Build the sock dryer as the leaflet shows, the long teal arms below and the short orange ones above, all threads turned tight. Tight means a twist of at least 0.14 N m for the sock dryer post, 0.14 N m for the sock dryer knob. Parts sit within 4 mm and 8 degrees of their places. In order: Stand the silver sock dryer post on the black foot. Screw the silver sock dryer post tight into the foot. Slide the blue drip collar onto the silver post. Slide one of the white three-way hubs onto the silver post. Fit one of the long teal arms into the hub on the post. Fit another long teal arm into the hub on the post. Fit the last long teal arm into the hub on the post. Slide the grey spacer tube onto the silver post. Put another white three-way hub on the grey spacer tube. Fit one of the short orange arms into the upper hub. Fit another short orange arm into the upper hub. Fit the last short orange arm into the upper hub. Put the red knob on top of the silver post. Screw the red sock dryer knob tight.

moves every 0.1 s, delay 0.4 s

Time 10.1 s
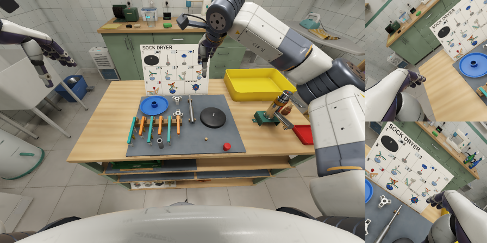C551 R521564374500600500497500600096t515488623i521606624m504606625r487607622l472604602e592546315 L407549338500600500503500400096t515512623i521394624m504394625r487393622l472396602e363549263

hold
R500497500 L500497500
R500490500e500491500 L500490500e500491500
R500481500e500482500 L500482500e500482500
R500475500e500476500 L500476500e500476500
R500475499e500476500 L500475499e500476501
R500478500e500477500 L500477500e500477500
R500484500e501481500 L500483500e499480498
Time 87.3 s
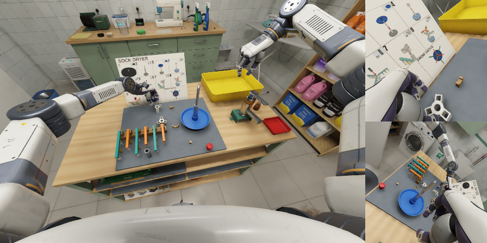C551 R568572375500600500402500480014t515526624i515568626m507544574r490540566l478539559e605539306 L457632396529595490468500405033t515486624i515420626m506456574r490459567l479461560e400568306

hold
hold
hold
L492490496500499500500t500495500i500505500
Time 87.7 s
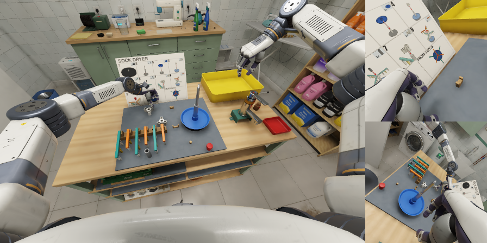C551 R568572375500600500402500480014t515526624i515568626m507544574r490540566l478539559e605539306 L457632396529595490468500405033t515486624i515420626m506456574r490459567l479461560e400568306

L481481492500497500500e480484490
L465483485500494500500t500495500i500505500e468482480
L457495480500492500500t500496500i500505500e466490476
L461510482499493500500t500499500i500501500e473499477
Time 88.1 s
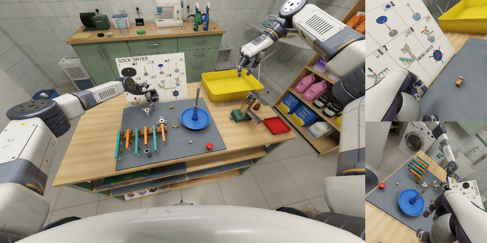C551 R568572375500600500402500480014t515526624i515568626m507544574r490540566l478539559e605539306 L456631396529595490468500405032t515485624i515421626m506456574r490459567l479461560e399567305

L474518488499496499500t501495499i501506499r500500499l500500499e485506485
L487516494499498500500t500498500i500502500e494507493
Lt500495499i500507499e498503497
L500501500t500501500i500499500
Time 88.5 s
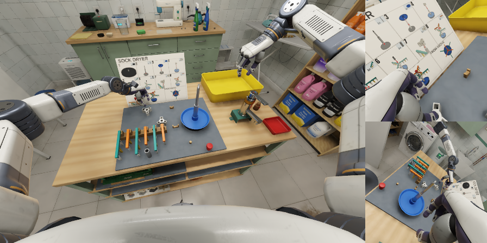C551 R568571375500600500402500480014t515526624i515568626m507544574r490540566l478539559e605539307 L441628390530595494477501403023t515480624i515427626m506456574r490459567l479461560e387563297

Lt500501500i500498500l501500501
L500500500
L500505500
L500513500
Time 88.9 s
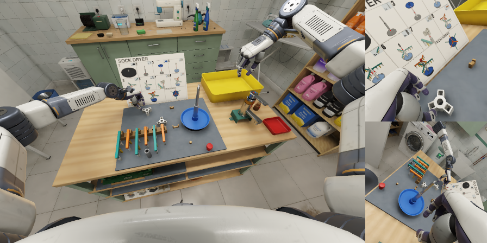C551 R568572375500600500402500480014t515526624i515568626m507544574r490540566l478539559e605539306 L438632388530595493479500402017t515476624i515432625m506456574r490460566l478461559e385565295

L500520500
L500521500
L500516500
L500508500
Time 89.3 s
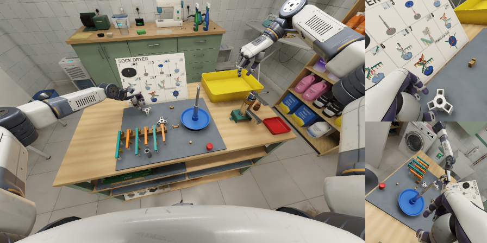C551 R568572375500600500402500480014t515526624i515568626m507544574r490540566l478539559e605539306 L438635388530595493479500402021t515478624i515429625m506456574r490459566l479461560e386566295

hold
hold
Lt500496500i499504500
hold
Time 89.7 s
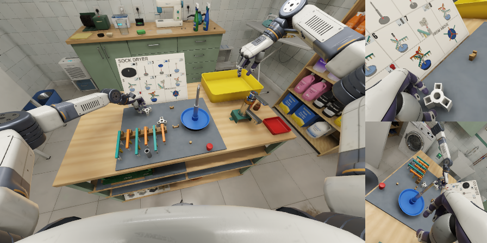C551 R568572375500600500402500480014t515526624i515568626m507544574r490540566l478539559e605539306 L438641388530595493479500402021t515478624i515429625m506456574r490459566l479461560e387569296

Lt500496500i500505500
Lt500497500i500505500
Lt500497500i500505500
Lt500497500i500505500
Lt500497500i501505500
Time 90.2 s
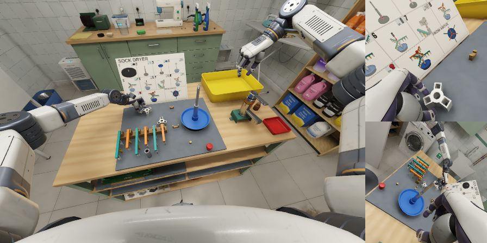C551 R568572375500600500402500480014t515526624i515568626m507544574r490540566l478539559e605539306 L438641388530595493479500402015t515474624i515432625m506456574r490459566l479461560e387569296

Lt500497500i501505500
Lt500497500i501505500
Lt500501500
Lt500495499i501506498l500500499
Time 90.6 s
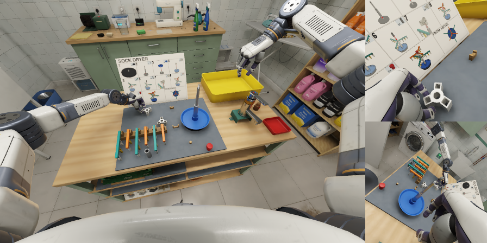C551 R568572375500600500402500480014t515526624i515568626m507544574r490540566l478539559e605539306 L438641388530595493479500402009t515471624i515438626m506456574r490459566l479461560e387569296

Lt501488496i502512495m500500497r500500497l500500498
L501499500t501482494i502515493l501500497
L502489500500499500500i502514494m500500497r500500497e497490499
L505476499501498500500t502484495i503515494m500500497r500500497l501500497e494482499
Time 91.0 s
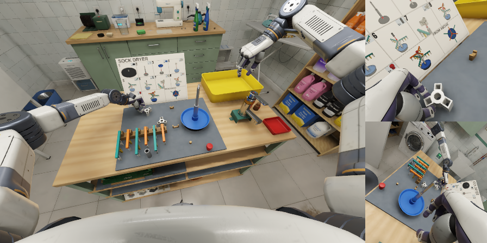C551 R568572375500600500402500480014t515526624i515568626m507544574r490540566l478539559e605539306 L438641388530595493479500402007t515471624i516441626m506456574r490460566l479461560e387569296

L518463494501494500500m500500497r500500497e492471498
L532455489500489500500m500500497r500500497l500500498
L543448486499485500500m500500497r500500497l500500498
L548446484499483500500
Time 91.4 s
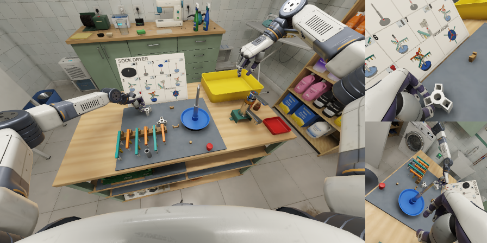C551 R568572375500600500402500480014t515526624i515568626m507544574r490540566l478539559e605539306 L439636388530595494480500402004t515468624i516442625m506456570r490460562l480461556e386566295

L551445484500482499500m500500497r500499498l500499498
L550446484500482499500e519472515
L551444484499482500500
L550445484499483500500t504484495m500499498r499499498l500499499
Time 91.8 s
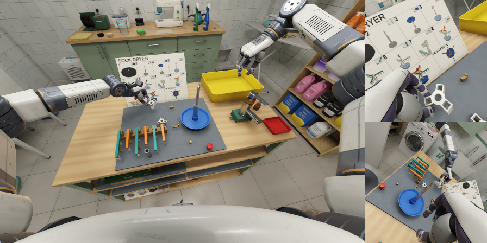C551 R568571375500600500402500480014t515526624i515568626m507544574r490540566l478539559e605539306 L454616383531595500499500400004t515468624i518442625m506456566r491460559l479461554e386552297

L551445484499483500500
L551445484499482500500e546466521
L552446484499482500500r500498499l500499499e554463519
L554450483500482500500e559463515
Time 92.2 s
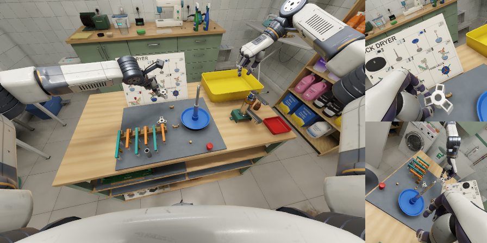C551 R568571375500600500402500480014t515526624i515568626m507544574r490540566l478539559e605538306 L474594376530595508524501403004t515468624i518442625m507456564r490459557l479460552e395541304

L559466481499480500500e569472514
L561481481499479500500e574481511
L547502485500484500500
L527515492500491500500
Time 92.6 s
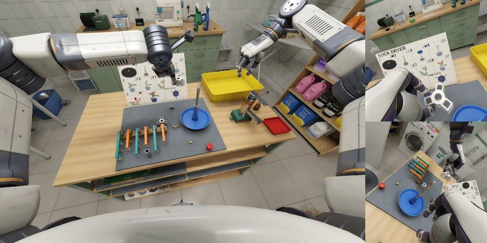C551 R568572375500600500402500480014t515526624i515568626m507544574r490540566l478539559e605539306 L495572370527595515547500412005t516468624i518442625m507455563r490457556l478459551e416527311

L509514497
hold
L498501500
L500500500500500500500
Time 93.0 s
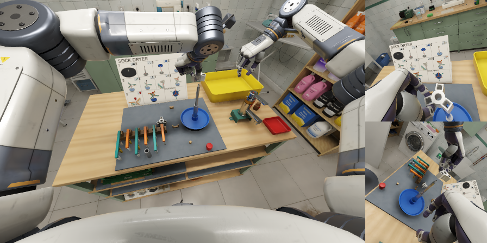C551 R568572375500600500402500480014t515526624i515568626m507544574r490540566l478539559e604539306 L514570364523595521566500425005t516468624i518442625m507455563r490457556l478458551e438523314

hold
L500502500500499500500t504484495i500515494
L499505501500497499500
L499509501499496499500
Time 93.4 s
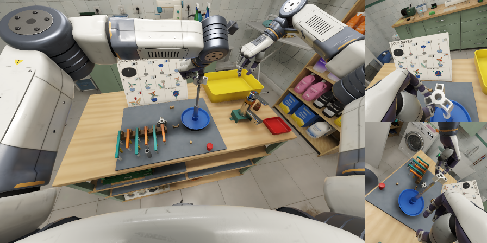C551 R568571375500600500402500480014t515526624i515568626m507544574r490540566l478539559e605539306 L514572364523595521567500425005t516468624i518442625m507455563r490457556l478458551e440524315

L500511500499496499500
L500512500
L500512500
L500511500
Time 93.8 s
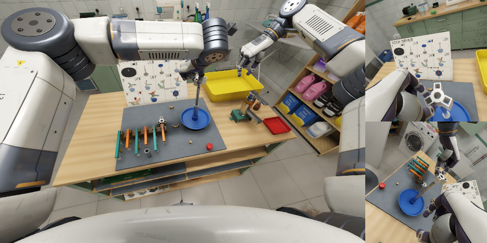C551 R568572375500600500402500480014t515526624i515568626m507544574r490540566l478539559e605539306 L514574364523595521569499428005t518468624i516442625m507455563r490457556l478458551e440525315

L500511500
L500514500
L500518500t501484495i503515495e501506502
L501527501e502510503
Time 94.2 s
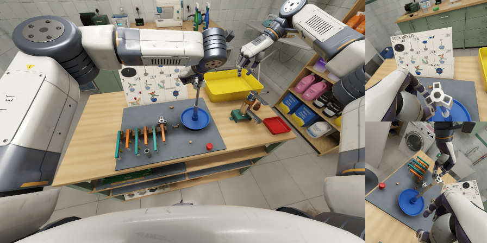C551 R568572375500600500402500480014t515526624i515568626m507544574r490540566l478539559e605539306 L514579364523595521570498429005t518468624i516442625m507455563r490457556l478458551e440528316

L501533502e503515504
L500543502e503522505
L499546502t498484495e504523505
L499536501i501509496e502517503
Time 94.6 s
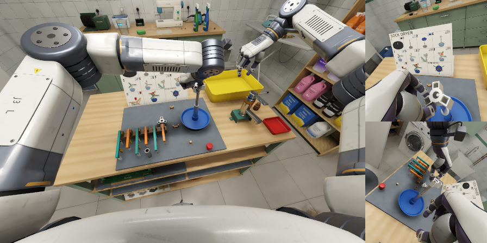C551 R568572375500600500402500480014t515526624i515568626m507544574r490540566l478539559e605539307 L514584364524595522570499429005t519468624i517442625m507455563r490457556l478458551e441530317

L500526499
R500499498 L500518499
L500512500t499491497i501510496
L500507501
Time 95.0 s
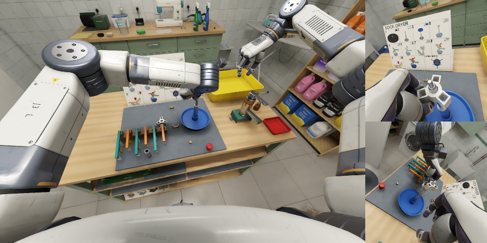C552 R568572375500600499402500480014t515526624i515568626m507544574r490540566l478539559e605539306 L514601364523595521570498429000t518460622i518450623m507455563r490457556l478458551e442539318

hold
Lt499493498i501508497
L500500499t499498499i501503499
Lt498499500i500502500
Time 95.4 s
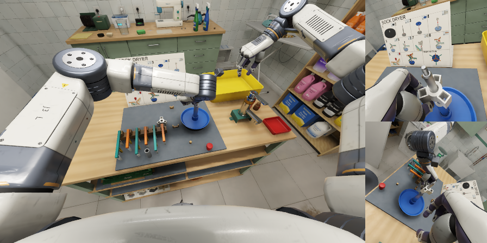C551 R568572375500600500402500480014t515526624i515568626m507544574r490540566l478539559e605539306 L514606364523595521570498429000t517460622i517450623m507455563r490457556l478458551e442542319

hold
L499504500t499498500r500500501
L499507499t500496500i501504499
L499509499t500496499
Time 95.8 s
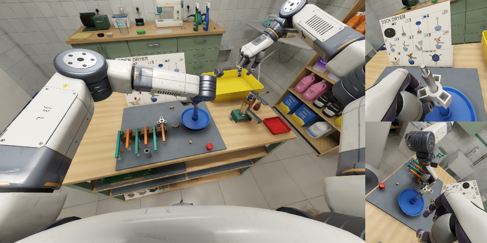C551 R568572375500600500402500480014t515526624i515568626m507544574r490540566l478539559e605539306 L514607364523595521570498429000t517461622i517449624m507455563r490457556l478458551e442542319

L499509499t500495498i501505498
L499510499i501506498r500500499
L499510499
L500510500t499495499
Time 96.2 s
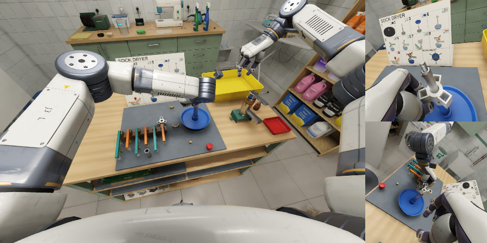C551 R568572375500600500402500480014t515526624i515568626m507544574r490540566l478539559e605539306 L514609363523595521570498429000t516461623i517449624m507455563r490457556l478458551e442543319

L500509500
L500509500
L500508500
Lt500494498
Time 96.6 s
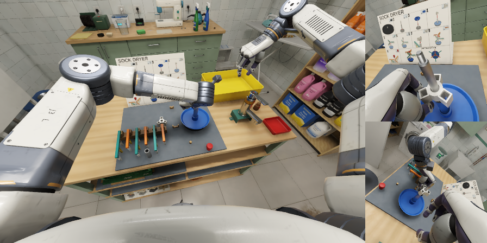C551 R568572375500600500402500480014t515526624i515568626m507544574r490540566l478539559e605539306 L514613363523595521570498429000t516462623i517450624m507455563r490457556l478459551e442546319

hold
hold
Lt500497499i500503499
Lt500501500i500501500
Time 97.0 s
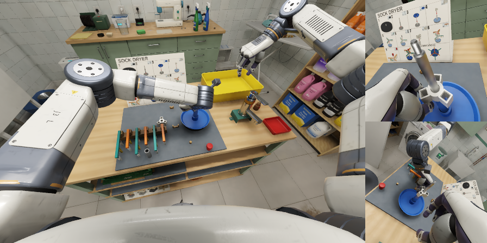C551 R568572375500600500402500480014t515526624i515568626m507544574r490540566l478539559e605539306 L514616363523595521570498429000t516461623i517450624m507455563r490457556l478459551e442548319

Lt500503500i500498500
Lt500504500i500496500
Lt500510500i499487500m500501503r500501502l500501501
Lt499512501i498483501m500502504r500503504l501502505
Li498486501m500501507r500501505l500501504
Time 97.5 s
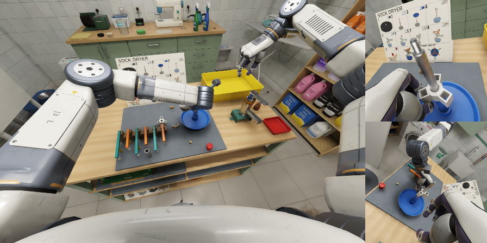C551 R568572375500600500402500480014t515526624i515568626m507544574r490540566l478539559e605539306 L514616363523595521570498429000t516463624i517449625m507455563r490457556l478459551e442548319

Li499492500m500500504r500501503l500501503
Lt500502500m500500503r500500502l500501504
Li500499500m500500502r500500502l501501504
Lt500501500m500500502r500500502l501500504
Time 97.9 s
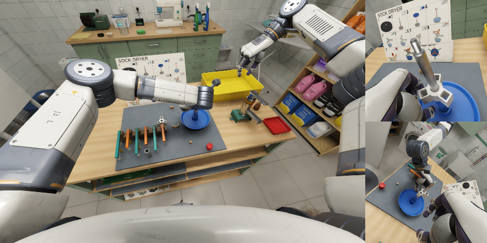C551 R568572375500600500402500480014t515526624i515568626m507544574r490540566l478539559e605539306 L514616363523595521570498429014t515474624i516433625m507457567r490459560l478460554e442548319

Lm500500502r500500502
Lm500500502r500500502
Lm500500502r500500502
Lm500500502
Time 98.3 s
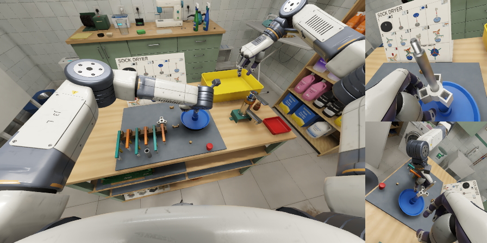C551 R568572375500600500402500480014t515526624i515568626m507544574r490540566l478539559e605539306 L514616363523595521570498429018t515476624i515430625m507457571r490459563l479461559e443548319

Lr500501501
L496499496r500501501e498496500
L489497488e488491499
L478489482500502501500
L468480478498508502500
L462480480497516504500
L458490485495524507500e446481486
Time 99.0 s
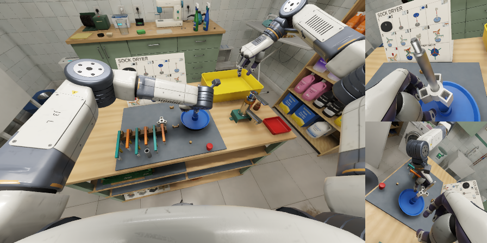C551 R568572375500600500402500480014t515526624i515568626m507544574r490540566l478539559e605539306 L513616362523595521570498429018t515476624i515430625m507457574r490460565l479461560e441546319

L456499489495530509500e443484481
L457502490495532510500e446488478
L457503490496532511500e448490475
L457502490498532511500e451491472
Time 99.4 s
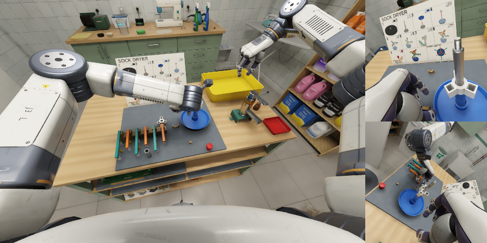C551 R568572375500600500402500480014t515526624i515568626m507544574r490540566l478539559e605539306 L500610354522596515559499419018t515476624i515430625m507457574r490460566l479461560e422539316

L457503489499533511500e453493469
L457503488500532511500e455494466
L457503488502532511500e460494464
L458503488503532511500e460499461
